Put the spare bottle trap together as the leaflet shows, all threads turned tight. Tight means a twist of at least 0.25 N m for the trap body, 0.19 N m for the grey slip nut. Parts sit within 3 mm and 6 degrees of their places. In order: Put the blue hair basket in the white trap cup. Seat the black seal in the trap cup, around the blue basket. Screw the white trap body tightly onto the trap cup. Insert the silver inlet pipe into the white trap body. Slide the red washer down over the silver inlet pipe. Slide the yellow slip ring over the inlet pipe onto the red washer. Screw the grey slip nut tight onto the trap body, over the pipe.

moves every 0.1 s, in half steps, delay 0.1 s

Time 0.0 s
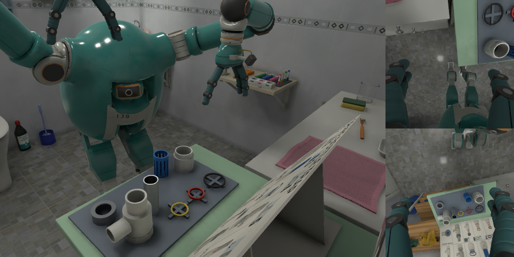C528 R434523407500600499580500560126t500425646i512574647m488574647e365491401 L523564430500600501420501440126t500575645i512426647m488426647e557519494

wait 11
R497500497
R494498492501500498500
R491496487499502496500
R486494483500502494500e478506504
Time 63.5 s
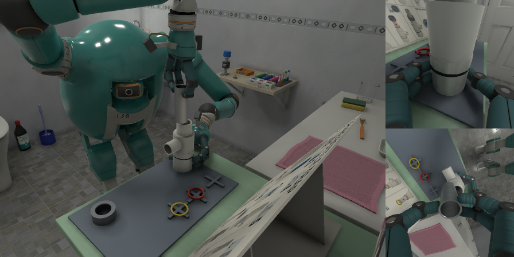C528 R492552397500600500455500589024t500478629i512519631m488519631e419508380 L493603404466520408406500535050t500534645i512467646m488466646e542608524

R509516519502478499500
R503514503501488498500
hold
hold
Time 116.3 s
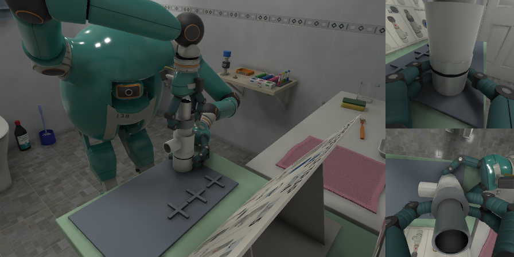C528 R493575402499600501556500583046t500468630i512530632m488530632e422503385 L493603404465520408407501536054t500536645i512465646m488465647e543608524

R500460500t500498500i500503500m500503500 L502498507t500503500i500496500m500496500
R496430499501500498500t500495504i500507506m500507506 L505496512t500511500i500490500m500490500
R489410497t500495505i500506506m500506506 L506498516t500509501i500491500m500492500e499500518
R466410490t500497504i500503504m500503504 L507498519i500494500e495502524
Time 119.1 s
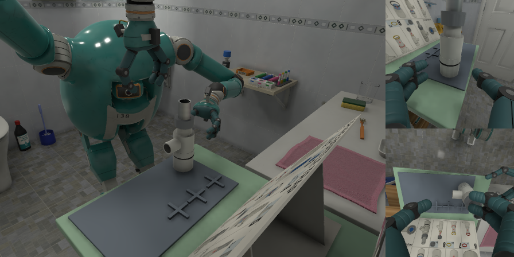C528 R470548396500600501556499583057t500463636i512537637m488537637e396499381 L501591425465521408406500535075t500547646i512455646m488455647e550593546

hold
hold
hold
hold
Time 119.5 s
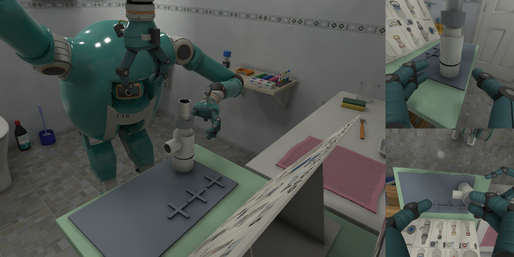C528 R470548396500600501556499583057t500463636i512537637m488537637e396499381 L501591425465521408406500535075t500547646i512455646m488455647e550593546

hold
hold
hold
hold
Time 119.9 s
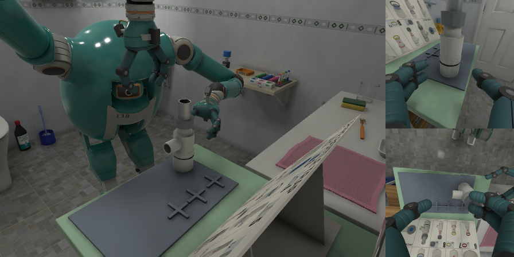C528 R470548396500600501556499583057t500463636i512537637m488537637e396499381 L501591425465521408406500535075t500547646i512455646m488455647e550593546

done
